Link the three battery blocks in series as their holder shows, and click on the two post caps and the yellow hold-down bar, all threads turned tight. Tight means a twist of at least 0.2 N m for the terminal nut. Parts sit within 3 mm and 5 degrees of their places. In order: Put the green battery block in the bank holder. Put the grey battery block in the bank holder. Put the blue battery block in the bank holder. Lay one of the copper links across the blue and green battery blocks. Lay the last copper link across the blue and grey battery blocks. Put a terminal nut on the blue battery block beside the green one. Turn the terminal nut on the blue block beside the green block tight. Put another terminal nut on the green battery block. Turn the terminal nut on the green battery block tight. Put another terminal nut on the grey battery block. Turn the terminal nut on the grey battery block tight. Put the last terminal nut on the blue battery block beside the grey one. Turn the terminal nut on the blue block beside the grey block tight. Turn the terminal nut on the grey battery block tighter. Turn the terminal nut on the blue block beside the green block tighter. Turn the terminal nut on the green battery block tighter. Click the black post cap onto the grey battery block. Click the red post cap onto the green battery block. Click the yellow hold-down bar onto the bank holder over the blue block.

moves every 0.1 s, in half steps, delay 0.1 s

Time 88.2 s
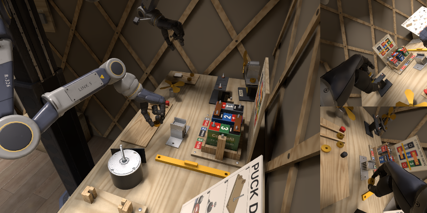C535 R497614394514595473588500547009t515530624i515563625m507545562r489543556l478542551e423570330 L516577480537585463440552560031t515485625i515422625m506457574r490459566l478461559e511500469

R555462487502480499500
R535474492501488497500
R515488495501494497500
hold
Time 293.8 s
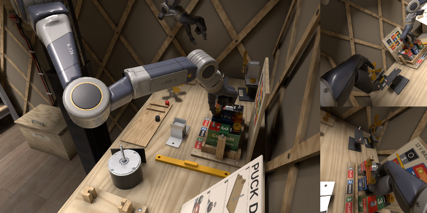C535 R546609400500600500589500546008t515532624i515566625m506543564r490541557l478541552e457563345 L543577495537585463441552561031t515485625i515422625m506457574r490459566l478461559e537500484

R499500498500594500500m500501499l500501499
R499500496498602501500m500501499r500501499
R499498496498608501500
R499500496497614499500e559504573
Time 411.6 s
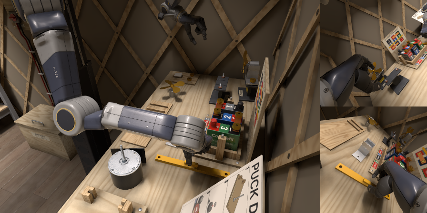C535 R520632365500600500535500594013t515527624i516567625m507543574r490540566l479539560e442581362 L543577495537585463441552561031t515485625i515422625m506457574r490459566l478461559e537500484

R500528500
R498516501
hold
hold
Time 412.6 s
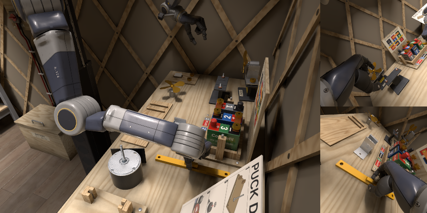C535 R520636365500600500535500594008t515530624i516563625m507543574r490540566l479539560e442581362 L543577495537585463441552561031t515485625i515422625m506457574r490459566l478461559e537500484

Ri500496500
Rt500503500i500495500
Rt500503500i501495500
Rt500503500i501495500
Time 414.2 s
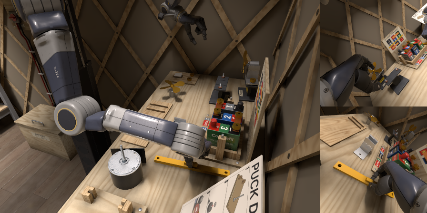C535 R520633364500600500535500594000t515535624i517556625m507544566r491540558l479540553e442581362 L543577495537585463441552561031t515485625i515422625m506457574r490459566l478461559e537500484

R500404500t504526489m500501498r499501499l500501498
R501394504500504500500
R505398509501512502500e514484478
R517418519501526502500m500501499r500502499
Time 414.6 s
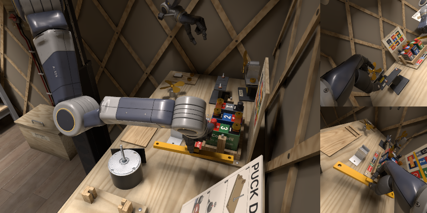C535 R520612365501600500538500593000t515535624i517556625m507545563r490541557l478542551e443579359 L543577495537585463441552561031t515485625i515422625m506457574r490459566l478461559e537500484

R529440528500538500500
R533462535502546499500
R533478535502548499500
R535490534500548500500
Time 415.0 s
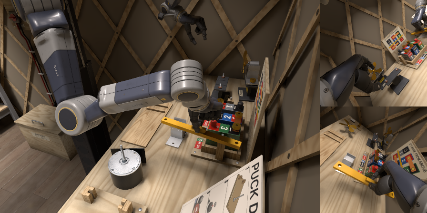C535 R527600371500600501563500577000t515535624i517556625m507545563r490543556l478542551e445580362 L543577495537585463441552561031t515485625i515422625m506457574r490459566l478461559e537500484

R535496534500548500500
R533498535499548498500
R533498533499548498500
R533498533500548500500
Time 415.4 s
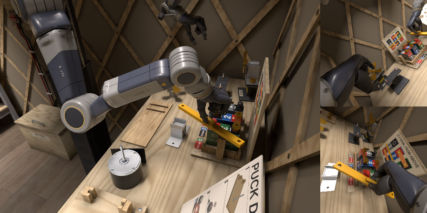C535 R535600379500600500587500550000t515535624i517556625m507545563r490543556l478542551e445582367 L543577495537585463441552561031t515485625i515422625m506457574r490459566l478461559e537500484

R533500535500548500500
R533500535499548498500
R533498535501548497500
R533498533502548499500
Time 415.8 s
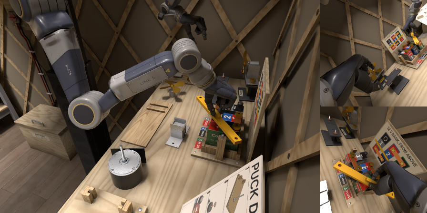C535 R543600386500600500599500515000t515535624i517556625m507545563r490543556l478542551e449582371 L543577495537585463441552561031t515485625i515422625m506457574r490459566l478461559e537500484

R534498533500548500500
R534498533500548500500
R533500533500546500500
R524506526499538498500
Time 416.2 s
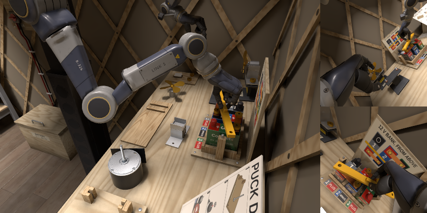C535 R552600394500600500598500479000t515535624i517556625m507545563r490543556l478542551e459579375 L543577495537585463441552561031t515485625i515422625m506457574r490459566l478461559e537500484

R515510518499526498500t505526489
R507508508500514500500
hold
hold
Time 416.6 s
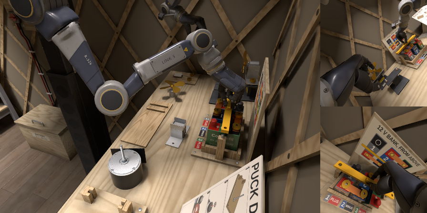C535 R555602397500600500593500462000t516535624i517556625m507545563r490543556l478542551e462578378 L543577495537585463441552561031t515485625i515422625m506457574r490459566l478461559e537500484

hold
hold
hold
R496504499
R496510499499502498500
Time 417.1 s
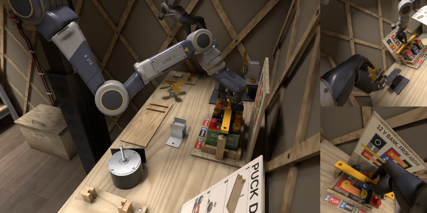C535 R555602397500600500593500463000t516535624i517556625m507545563r490543556l478542551e462578378 L543577495537585463441552561031t515485625i515422625m506457574r490459566l478461559e538500484

R495512498
R495512498499502498500
R497512497
R497512499
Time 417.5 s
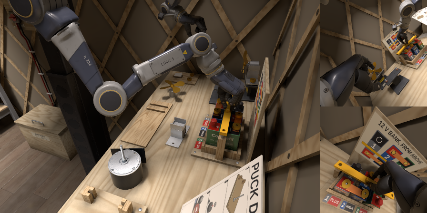C535 R555605397501600499592499461000t516535624i517556625m507545563r490543556l478542551e460579378 L543577495537585463441552561031t515485625i515422625m506457574r490459566l478461559e538500484

R496510501
R496508501e502498495
R497504499
hold
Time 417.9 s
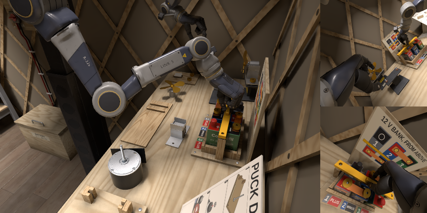C535 R555607397501600499592499461000t516535624i517556625m507545563r490543556l478542551e460579377 L543577495537585463441552561031t515485625i515422625m506457574r490459566l478461559e537500484

hold
R498506501t505531485i506471484
R498512501t506537480i507465479
R497514499t506538479i508464478
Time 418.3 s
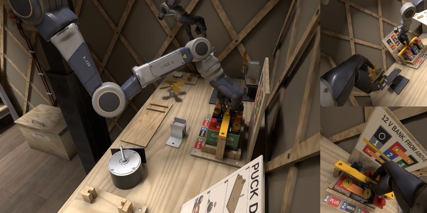C535 R555609397501600499592499461000t516535624i516556625m507545563r490543556l478542551e460579378 L543577495537585463441552561031t515485625i515422625m506457574r490459566l478461559e537500484

R496514499
R496520499
R497526499
R497530499t504537480i508463477
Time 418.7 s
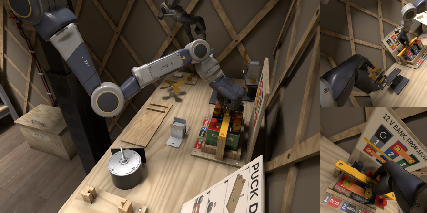C535 R555609397503600499592497461000t516536623i516556625m507545563r490543556l478542551e459580378 L542577495537585463441552561031t515485625i515422625m506457574r490459566l478461559e537500484

R496534499
R496534499
R497534499
hold
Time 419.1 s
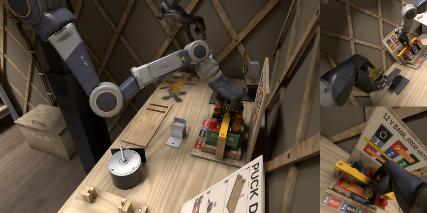C535 R555609397504600499592496461000t515535623i516555625m507545563r490543556l478542551e459580378 L542577495537585463441552561031t515485625i515422625m506457574r490459566l478461559e537500484

hold
R496528499
R496524499
R497518499
R497512499
R496506499
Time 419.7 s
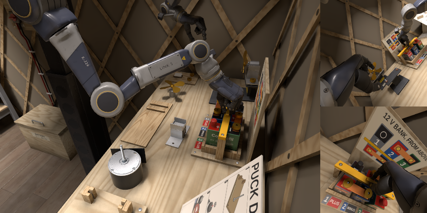C535 R555609397502600499592498461000t515536623i516556625m507545563r490543556l478542551e459580378 L542577495537585463441552561031t515485625i515422625m506457574r490459566l478461559e537500484

R496500499
R497496499
R497492499
hold
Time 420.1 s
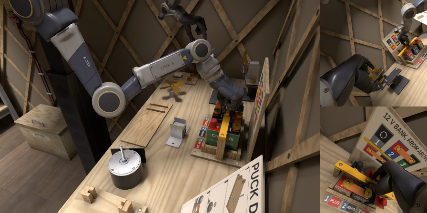C535 R555609397501600499592499461000t515536623i516556625m507545563r490543556l478542551e460580378 L543577495536585463441552561031t515485625i515422625m506457574r490459566l478461559e537500484

hold
Rt504529486i506471484
Rt501510497i502489496
Rt500499500i500501500
Rt500498500i500502500
Rt500498500i500503500
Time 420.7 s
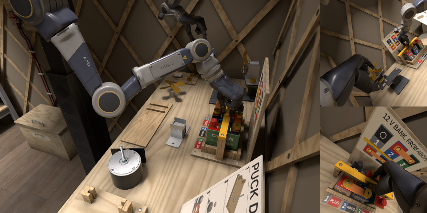C535 R555608397501600499592498461004t515533624i516558625m507545563r490543556l478542551e460579378 L543577495537585463441552561031t515485625i515422625m506457574r490459566l478461559e538500484

Rt500498500i499503500
hold
Rm500500502r500499502l500499501
Ri500502500m500498504r500498504l500499503
Rm500498508r500497505l500499503
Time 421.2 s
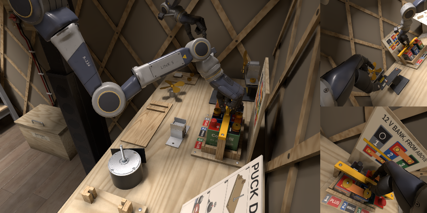C535 R555608397501600499592498461007t515531624i515561625m507545564r490542557l478541551e460579378 L543577495537585463441552561031t515485625i515422625m506457574r490459566l478461559e537500484

R496496499m500499504r500499506l501499505
R495482498m499500502
R491464493m499500502r500500504l500500503
R474448479498500494500l500500502
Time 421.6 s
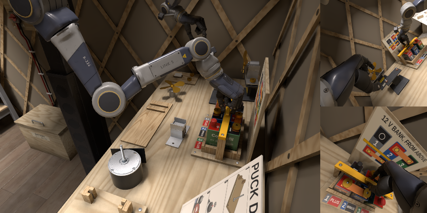C535 R554605397501600499592499461007t515531624i516562625m506543569r490541564l479540557e460579377 L543577495537585463441552561031t515485625i515422625m506457574r490459566l478461559e537500484

R454440465497500491500m500500502r500500502l500500502
R439442453496500489500m500500502
R431446448494498487500m500500502
R429450446494498487500m500500502l500499501
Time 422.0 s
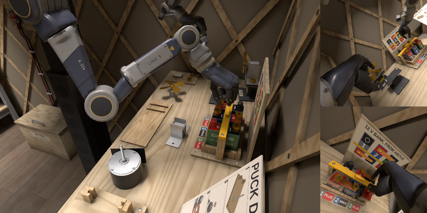C535 R544593389509600496592490461007t515531624i516563625m506543572r490541566l478540559e449584376 L543577495537585463441552561031t515485625i515422625m506457574r490459566l478461559e538500484

R428452444495498487500m500501502
R432454445495498487500
R439458451496498489500m500500501
R452468464497498491500
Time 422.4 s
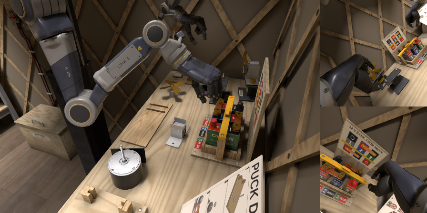C535 R530582377519598493591479464007t515531624i516563625m506544574r490541566l478539560e435588380 L543577495537585463441552561031t515485625i515422625m506457574r490459566l478461559e537500484

R468478475496500495500
R483490487
R494498496500500500500
hold
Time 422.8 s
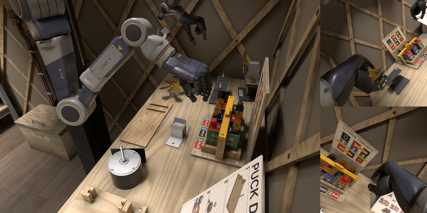C535 R524578372523597491590476464007t515531624i516563625m506543574r490541566l478539560e432589382 L543577495537585463441552561031t515485625i515422625m506457574r490459566l478461559e537500484

hold
hold
hold
hold
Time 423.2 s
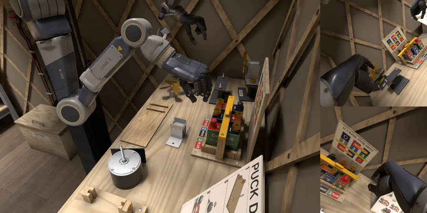C535 R524578372523597491590476464007t515531624i516563625m506543574r490541566l478539560e432589382 L543577495537585463441552561031t515485625i515422625m506457574r490459566l478461559e537500484

hold
hold
hold
hold
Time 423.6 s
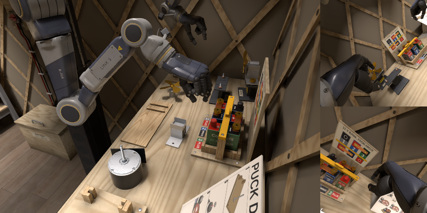C535 R524578372523597491590476464007t515531624i516563625m506543574r490541566l478539560e432589382 L543577495537585463441552561031t515485625i515422625m506457574r490459566l478461559e537500484

done
